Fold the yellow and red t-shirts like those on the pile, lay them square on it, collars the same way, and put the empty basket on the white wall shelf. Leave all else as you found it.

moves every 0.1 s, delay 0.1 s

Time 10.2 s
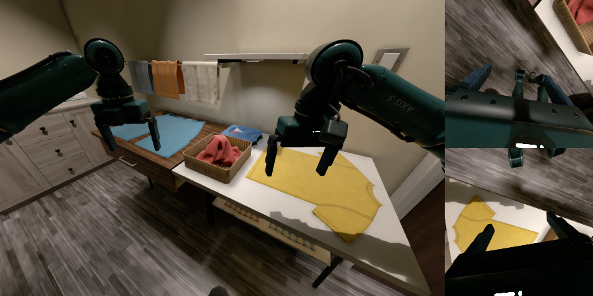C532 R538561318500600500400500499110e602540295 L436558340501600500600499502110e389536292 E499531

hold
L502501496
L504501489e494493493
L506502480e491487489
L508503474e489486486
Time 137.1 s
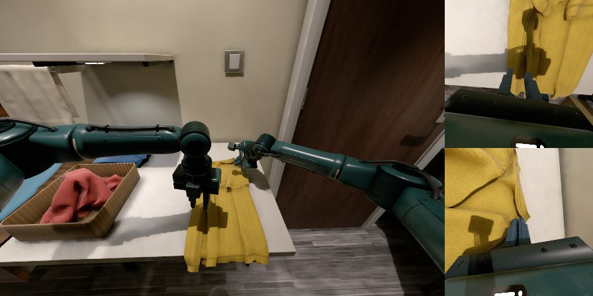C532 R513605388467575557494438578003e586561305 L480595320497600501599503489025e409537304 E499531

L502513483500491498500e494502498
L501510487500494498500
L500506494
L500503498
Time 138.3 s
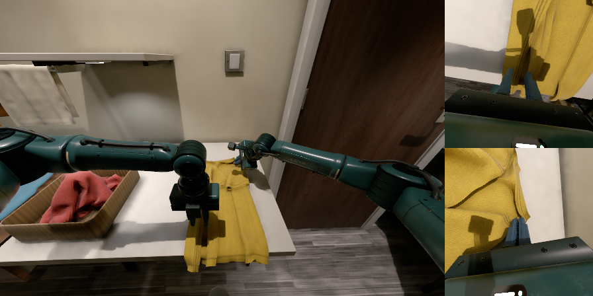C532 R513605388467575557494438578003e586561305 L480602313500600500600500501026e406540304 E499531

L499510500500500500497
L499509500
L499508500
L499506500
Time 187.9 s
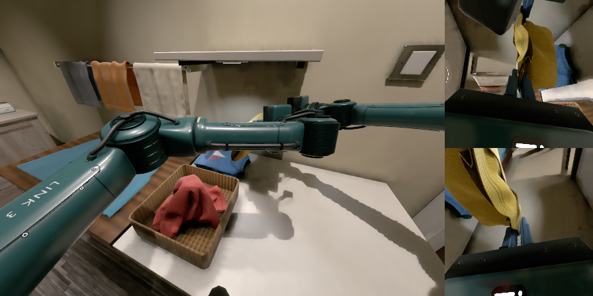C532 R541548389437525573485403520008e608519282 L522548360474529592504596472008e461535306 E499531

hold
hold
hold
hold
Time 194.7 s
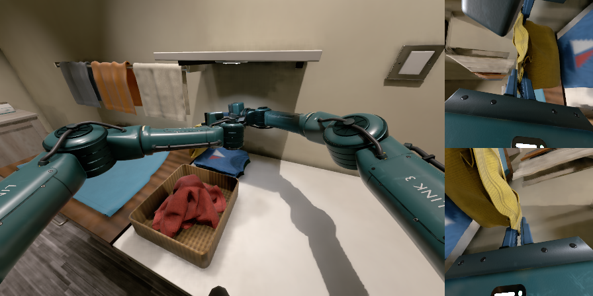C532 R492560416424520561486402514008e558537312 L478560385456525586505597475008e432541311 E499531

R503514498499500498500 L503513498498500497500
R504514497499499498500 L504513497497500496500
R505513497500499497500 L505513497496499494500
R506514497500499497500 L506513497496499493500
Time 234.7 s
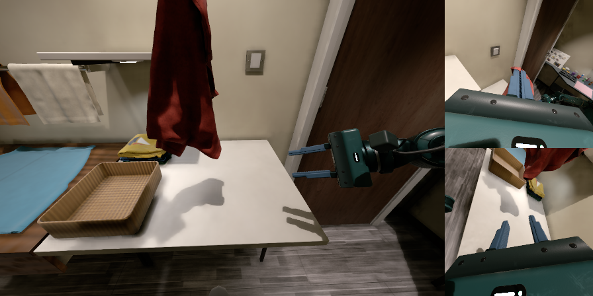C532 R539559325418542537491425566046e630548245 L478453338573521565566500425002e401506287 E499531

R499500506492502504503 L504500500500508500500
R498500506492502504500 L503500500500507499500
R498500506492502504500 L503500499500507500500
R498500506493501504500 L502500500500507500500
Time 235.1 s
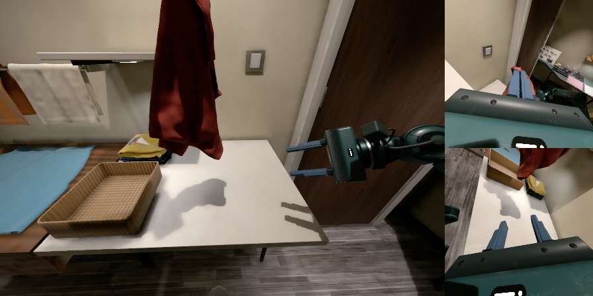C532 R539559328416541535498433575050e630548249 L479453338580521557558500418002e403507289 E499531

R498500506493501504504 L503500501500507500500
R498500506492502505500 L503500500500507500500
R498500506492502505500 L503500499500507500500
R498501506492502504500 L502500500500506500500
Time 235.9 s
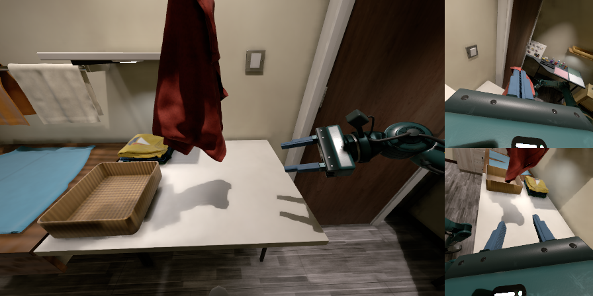C532 R537559333412537529509453588057e628550256 L481453338589521540541500409002e407509293 E499531

R497501506493502505504 L503500500500506499500
R498501506493502504500 L502500500500507500500
R498501506492502504500 L502500500500507500500
R497501505492501504500 L502500500500507500500
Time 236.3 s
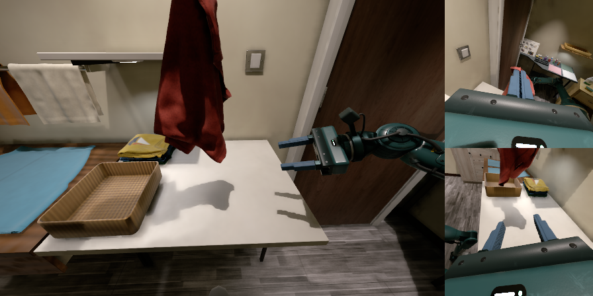C532 R536560335410535528514464592061e627551258 L482453338593521531532500405002e410509294 E499531

R497501505492501505504 L502500500500506500500
R497501506492502505500 L502500500500506500500
R497501506492502504500 L503500499500507500500
R497502506492502504500 L502500500500507500500
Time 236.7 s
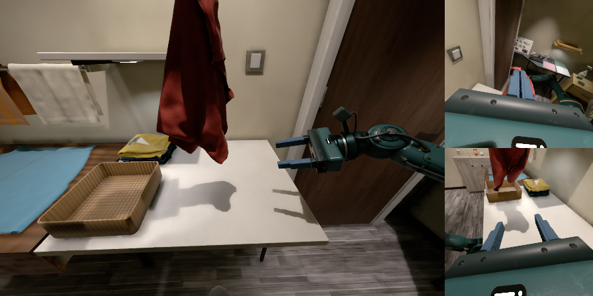C532 R535560338409532526518476595065e626552261 L483453338595521522523500403002e413509296 E499531

R497502506492502504503 L502500501500506500500
R497502506492502504500 L502500500500506500500
R497501506493501504500 L502500499500507500500
R497501505493501504500 L502500500500507499500
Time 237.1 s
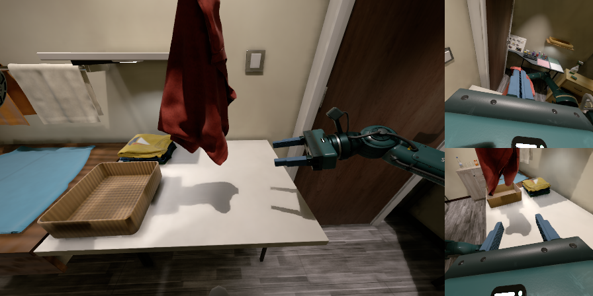C532 R533561340407529524522489597068e625553264 L484453338597521513514500401002e417508296 E499531

R497501505493502504503 L502500500500506500500
R497501504495502503500 L501500500500504500500
R498501503496501502500 L501499500500503500500
R499500501 L500500500
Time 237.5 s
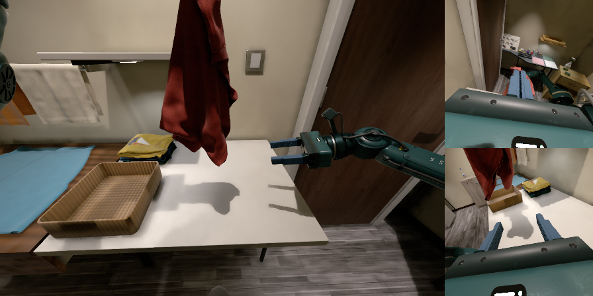C532 R532562342407526524524498597071e624554266 L485453338598521506506500400002e420506297 E499531

R500500500499500501500
hold
hold
hold
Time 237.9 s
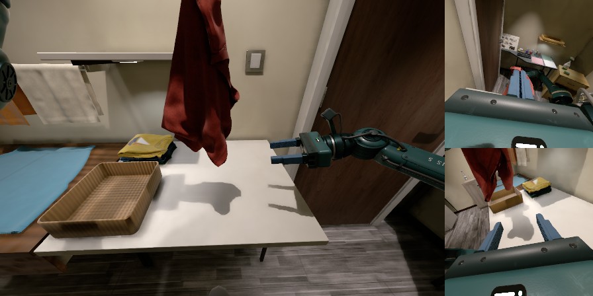C532 R532562342406526523524500597071e624555266 L485453338598521505505500400002e421506297 E499531

hold
R499500501
hold
hold
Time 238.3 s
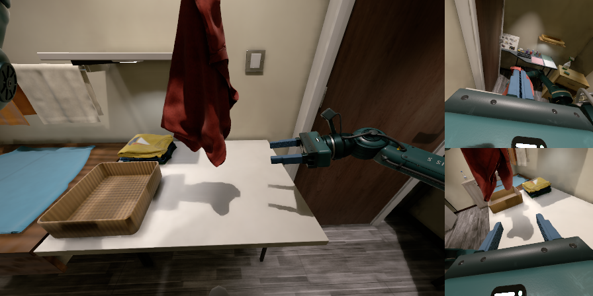C532 R532562343406526523524500597071e624555267 L485453338598521505505500400002e421506297 E499531

hold
hold
hold
hold
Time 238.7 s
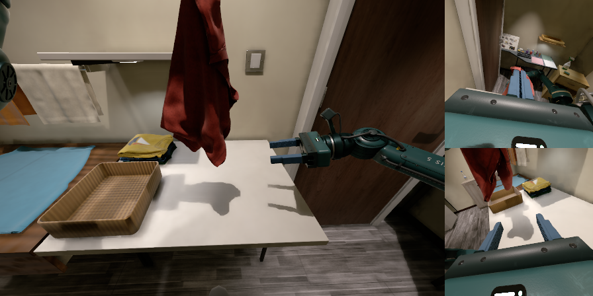C532 R532562343406526523524500597071e624555267 L485453338598521505505500400002e421506297 E499531

hold
hold
hold
hold
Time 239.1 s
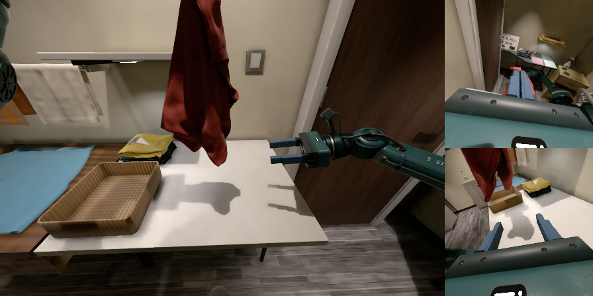C532 R532562343406526523524500597071e624555267 L485453338598521505505500400002e421506297 E499531

hold
hold
hold
hold
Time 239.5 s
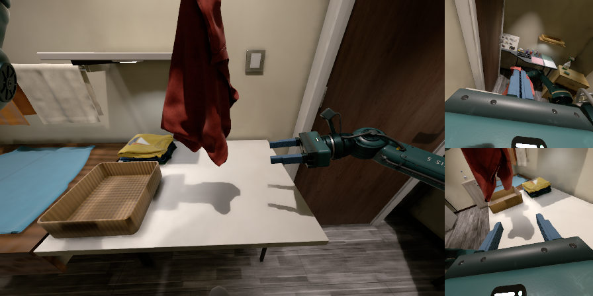C532 R532562343406526523524500597071e624555267 L485453338598521505505500400002e421506297 E499531

hold
hold
hold
hold
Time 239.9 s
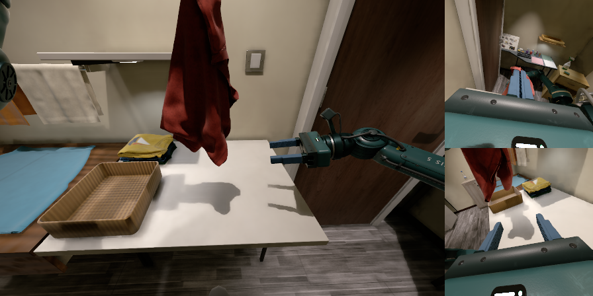C532 R532562343406526523524500597071e624555267 L485453338598521505505500400002e421506297 E499531

hold
hold
hold
hold
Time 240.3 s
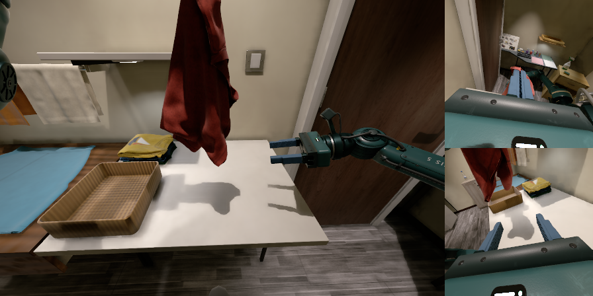C532 R532562343406526523524500597071e624555267 L485453338598521505505500400002e421506297 E499531

hold
hold
R494500501501499502503
R488500502501498504497
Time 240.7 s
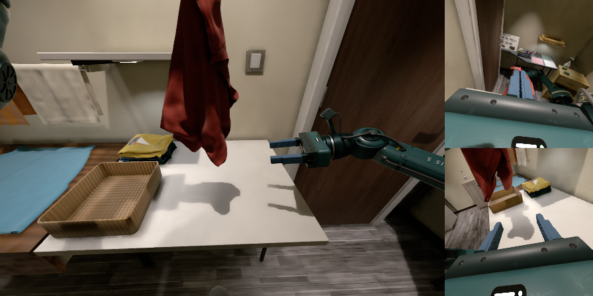C532 R532562343406525523524500597071e624555267 L485453338598521505505500400002e421506297 E499531

R482501502501498506500
R479500502501497507492
R477500502501497508500
R477499503502497508500
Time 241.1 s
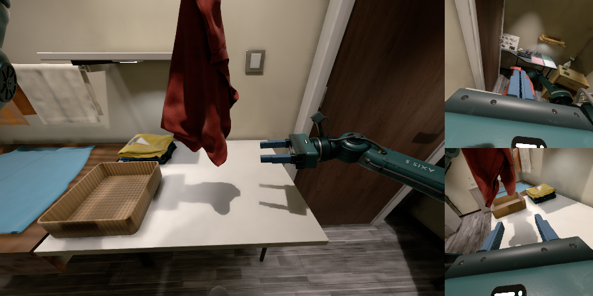C532 R524562344403516520520500598065e621558271 L485453338598521505505500400002e421506297 E499531

R477500503502497508500
R477500503501497508496
R477500502501497508500
R477500502502497508500
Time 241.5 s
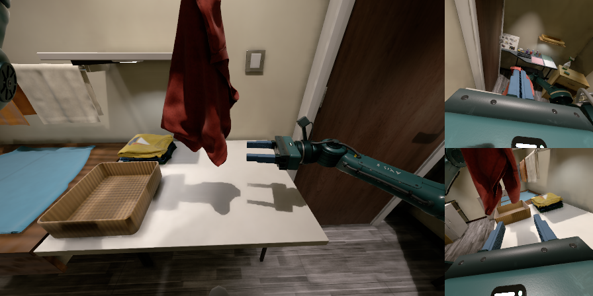C532 R514562345401505515516500599061e616565278 L485453338598521505505500400002e421506297 E499531

R477500502501497508500
R477500502501497508497
R477499502501498508507
R477498501501498509500
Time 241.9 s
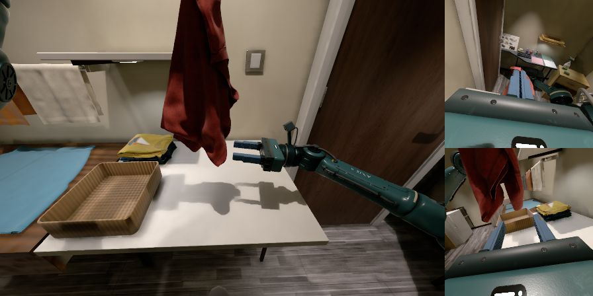C532 R504562346401493511511500599058e609572283 L485453338598521505505500400002e421506297 E499531

R477497501501498509500
R478497501501497508497e479515511
R479498502501498508507e480513510
R480498501500498507500e480514508
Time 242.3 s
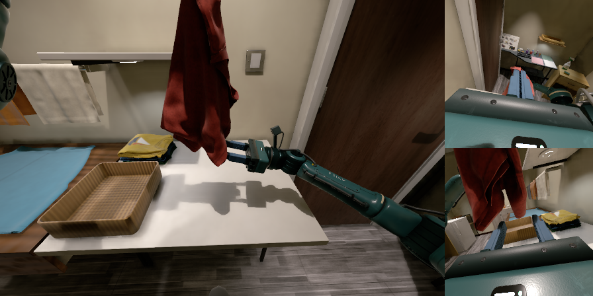C532 R494560347402480507507499600055e601580288 L485453338598521505505500400002e421506297 E499531

R484498500500498506500e483512505
R489498500500499505500
R494499501
hold
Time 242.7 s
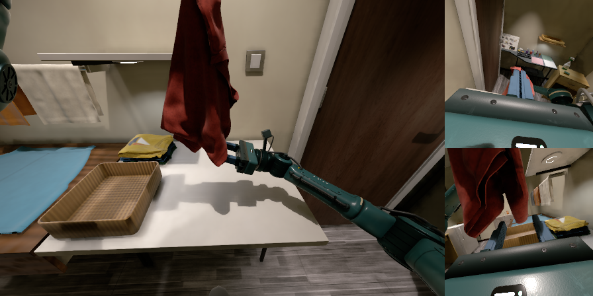C532 R488560347404472505505500600055e593585290 L485453338598521505505500400002e421506297 E499531

R500500500
hold
R500500500500500500503
R497500500
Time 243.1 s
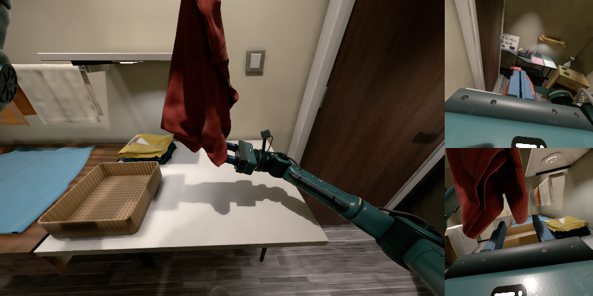C532 R488560347404472505505500600055e593586290 L485453338598521505505500400002e421506297 E499531

R493499501500500500507
R488499501
R486499501500500500505
R485499501
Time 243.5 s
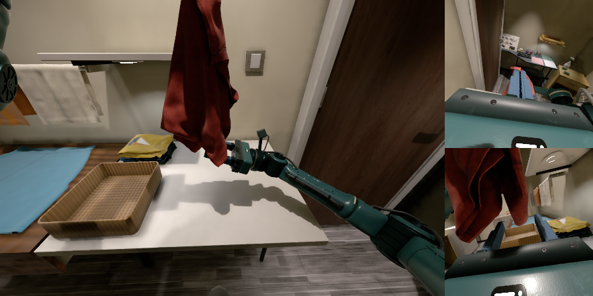C532 R484560347404472505505500600068e591586292 L485453338598521505505500400002e421506297 E499531

R485499501
R485499500
R485499500
R486499500
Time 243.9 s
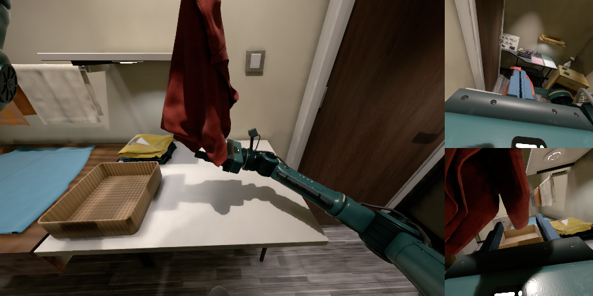C532 R478559347404472505505500600069e586586294 L485453338598521505505500400002e421506297 E499531

R487498499
R490498499
R493499500
R496500500
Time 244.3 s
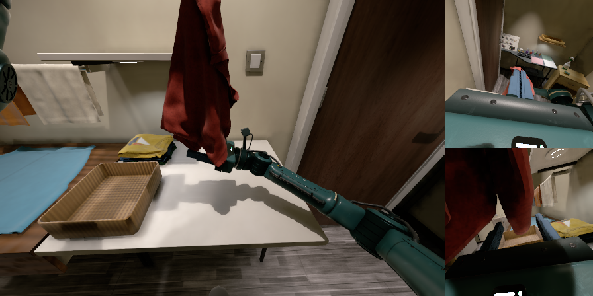C532 R473559347404472505505500600069e583586296 L485453338598521505505500400002e421506297 E499531

hold
hold
hold
R500500500500500500460
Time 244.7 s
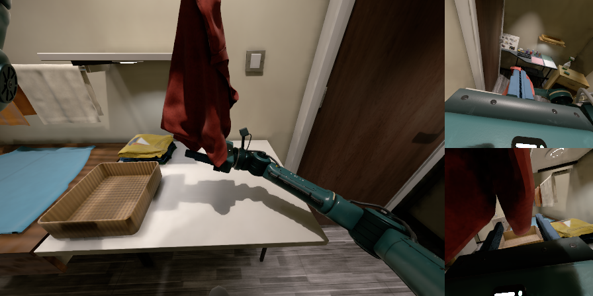C532 R472559347404472505505500600069e582586296 L485453338598521505505500400002e421506297 E499531

R500500500500500500460
R500500500500500500460
R500500500500500500460
R500500500500500500460
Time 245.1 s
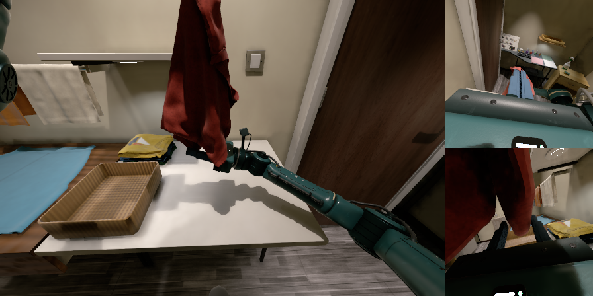C532 R472559347404472505505500600044e582586296 L485453338598521505505500400002e421506297 E499531

R500500500500500500461
hold
hold
hold
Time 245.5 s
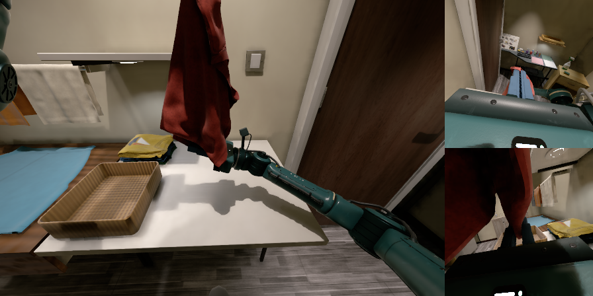C532 R472559347404472505505500600008e582586296 L485453338598521505505500400002e421506297 E499531

hold
hold
hold
hold
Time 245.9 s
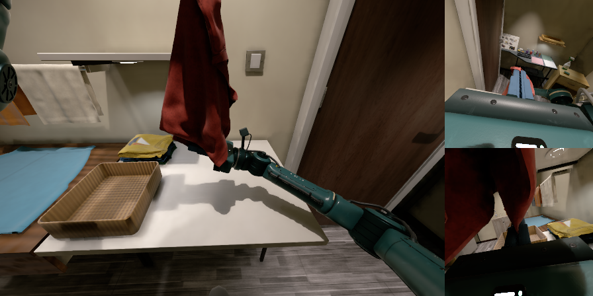C532 R472559347404472505505500600003e582586296 L485453338598521505505500400002e421506297 E499531

hold
hold
hold
hold
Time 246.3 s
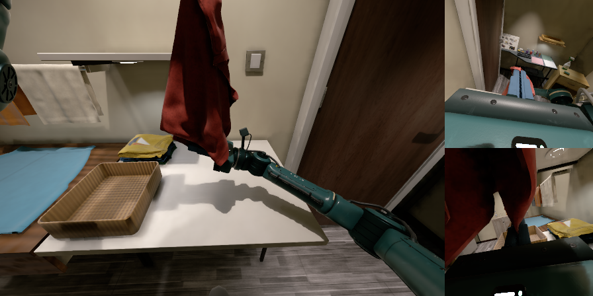C532 R472559347404472505505500600003e582586296 L485453338598521505505500400002e421506297 E499531

hold
R507500499500500498500 L497500501502501500500
R514500498500500496500 L494500503505502501500
R520499496501501495500 L492500504508502502500
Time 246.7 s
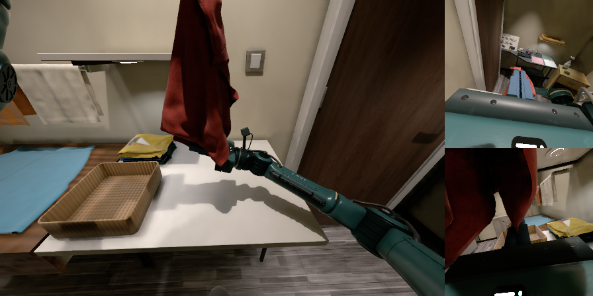C532 R474559347404474505506500600003e583586296 L484453338598521505504502400002e421506297 E499531

R523499495501501494500 L490500504510502502500
R525499495500501493500 L488501505510502502500
R526499496500501493500 L488502504510503503500
R525498496500501494500 L489502503511503503500
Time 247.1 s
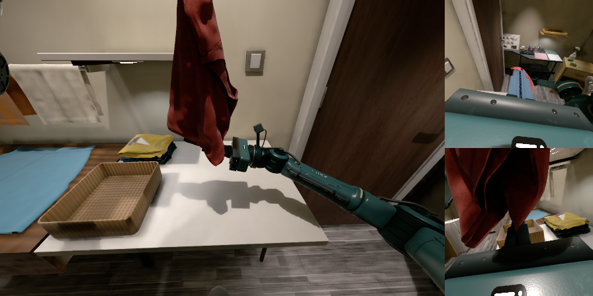C532 R484558345402483507507499600003e594580294 L479454340597523505501516401002e422504295 E499531

R525497496500500494500 L489502503511502502500
R525497496500500493500e523479490 L488502503510502502500
R525497496500501493500e523477489 L488502502510503502500
R525497496501501493500 L490502500510503503500
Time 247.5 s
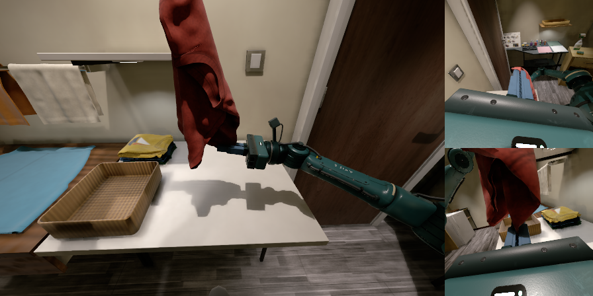C532 R495557343401492508508498600003e604572289 L474454341597526505497531405002e423501293 E499531

R524497497501501494500 L490503500510502503500
R524496497500501494500 L489504500510502502500
R524496497500501494500 L488505499510502502500
R525494497500500494500 L488507498509502502500
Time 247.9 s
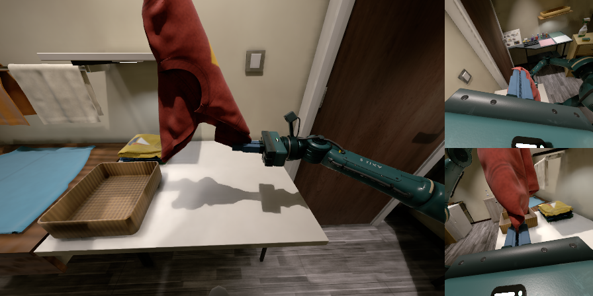C532 R505555342401501510510497599003e612565284 L470456341596528506492545411002e422500292 E499531

R525494497500500494500 L488509497509503502500
R525493498500501494500 L488511497509503501500e480515504
R525492498500501494500 L488512496509502501500
R525491498500501494500 L487514496509502502500
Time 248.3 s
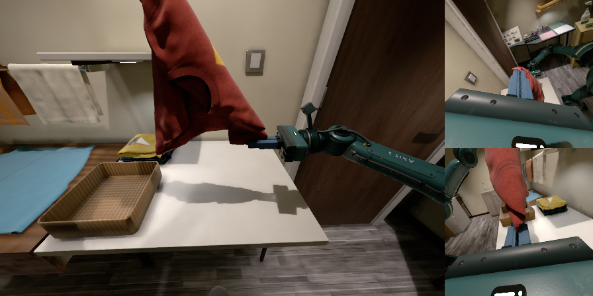C532 R516553341401510511511496599003e617559278 L465460340595530507488556418002e415505294 E499531

R524490498501501494500 L488515496509503502500
R524489498501501495500 L489516495509503502500
R523489498500501495500 L488516495509502502500
R522489498500501494500 L488516495509502502500
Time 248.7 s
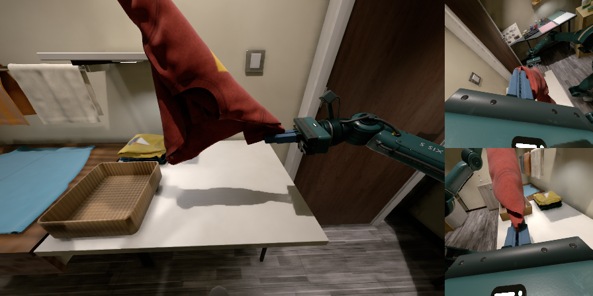C532 R526548340402518513512494599003e621554272 L460466338595532508484566426002e407513295 E499531

R521488497500501494500 L490517496509502502500
R521487497500501494500 L491519496510503502500
R521486497500501493500 L490520495510503502500
R521484498501501493500 L490521495510503502500
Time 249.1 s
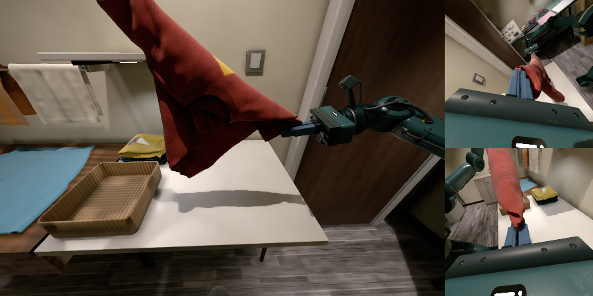C532 R536543338405527514513494599003e624550268 L456474337594533509480575437002e400521296 E499531

R520483497501501493500 L490523495511503503500
R519482497500501493500 L491525496511503503500
R518481497500501493500 L492525496510503502500e483522493
R516480497500501494500e500489499 L493525496510503502500
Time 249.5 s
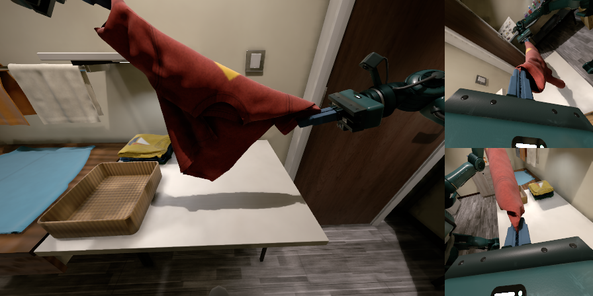C532 R544536337408536515513492599003e625546266 L452484335593535511475583450002e394531295 E499531

R515480497500501494500e499488501 L493526496510502503500
R512480498501501493500e498489503 L495526497510502503500
R509481497501501493500e497489504 L496525498510503502500
R508480497500501493500 L497525497511503502500
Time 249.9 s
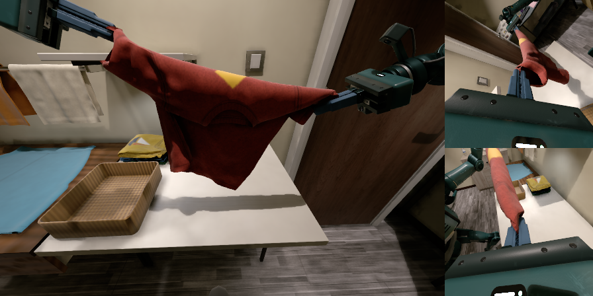C532 R550527335412545517514490598003e624542267 L450495333592536513470588464002e387540291 E499531

R508480497500501493500 L497525496511503502500
R507479497501501493500 L498525497510503503500
R506479497501501494500 L499526497510503503500
R505479498500501494500 L500525497510502502500
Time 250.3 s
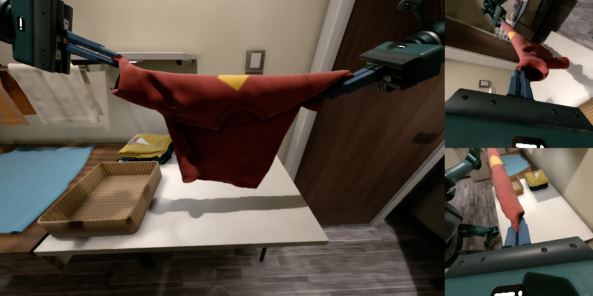C532 R553518334417553518514488598003e622537269 L449506332592537515466592479002e384549288 E499531

R503481498500501494500 L500523497509502502500
R501485498500501495500 L500518497507502502500
R501489499500501497500 L501513498505502502500
R501494500 L501507499503501501500
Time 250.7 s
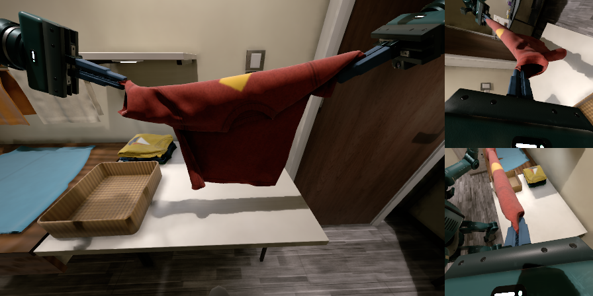C532 R554511333422560519514487598003e619531273 L449515331591538517463593491002e381557284 E499531

hold
hold
hold
hold
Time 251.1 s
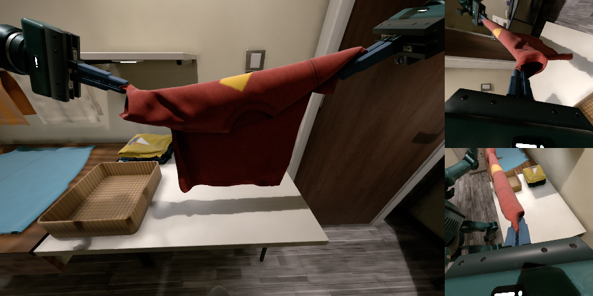C532 R554510333422560519515487598003e619530273 L449516331591538518463593493002e380558284 E499531

hold
hold
hold
hold
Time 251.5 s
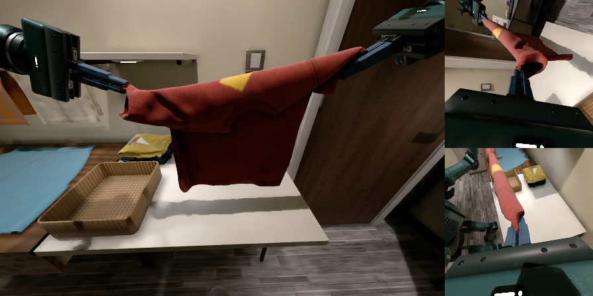C532 R554510333422560519515487598003e619530273 L449516331591538518463593493002e380558284 E499531

hold
hold
hold
hold
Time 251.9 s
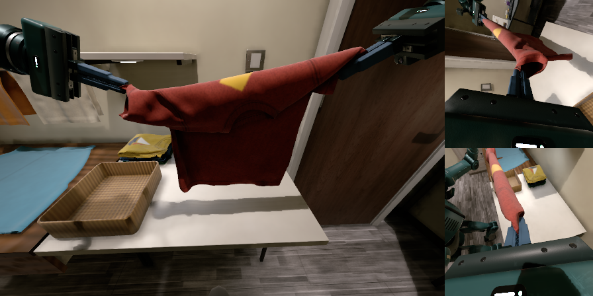C532 R554510333422560519515487598003e619530273 L449516331591538518463593493002e380558284 E499531

R500499501501500500500 L500500501
R501500509502501499500 L501500505500498500500
R501501519502502499500 L502501511500497500500
R502503529503503498500 L502502517500495500500
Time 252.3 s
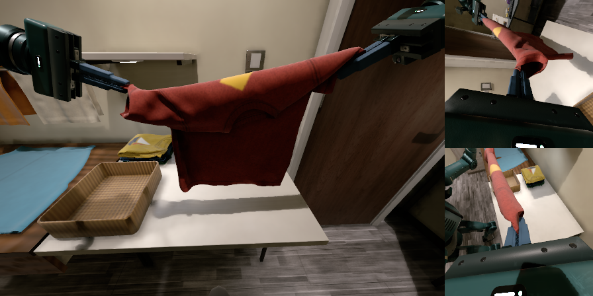C532 R555510335423560521515485598003e618530274 L449516332591538519463593492002e380558284 E499531

R502503534504504498500 L503504521500494500500
R502504536505505498500 L504505521501493500500
R502505537505505498500 L504505521501493500500e501500501
R502507537505504498500 L504506521500493500500
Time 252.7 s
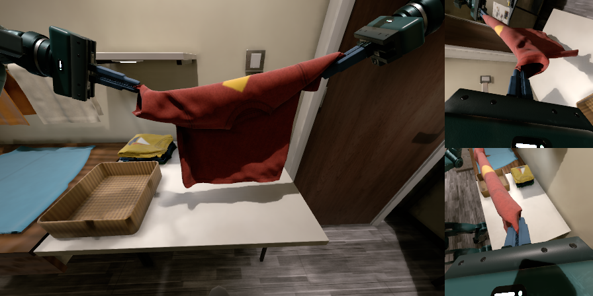C532 R555512349426561528520480596003e614529280 L451517341589538527464593489002e382558286 E499531

R502507536505504498500 L503507521500493500500
R502507536505504498500 L504508520500493500500
R502507537505504498500e486495513 L504508520500493500500
R502509540506503497500 L505509521500492500500
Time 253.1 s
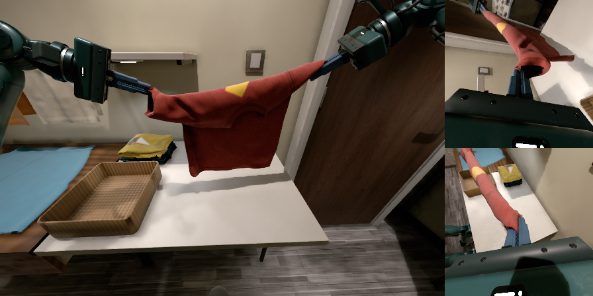C532 R556515365429561536524473593003e608528286 L453520349585538536465593485002e383558287 E499531

R502510542506503496500 L505511522500492500500
R502513542505503496500 L506513521501492500500
R501514537505502497500 L505514519501493500500
R501515526505502497500 L503515513500494500500
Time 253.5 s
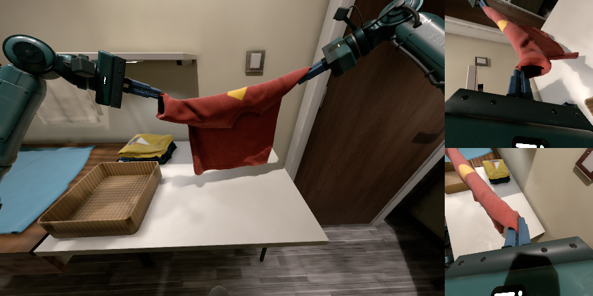C532 R557520382434562543526465590003e599526294 L455526359581538545467593482002e385560288 E499531

R501516513503501497500 L502516506499495501500
R502519498500499498500 L501519500498497503500
R504521487497497499500 L501521495498500504500
R506524478495497499500 L502524492497502505500
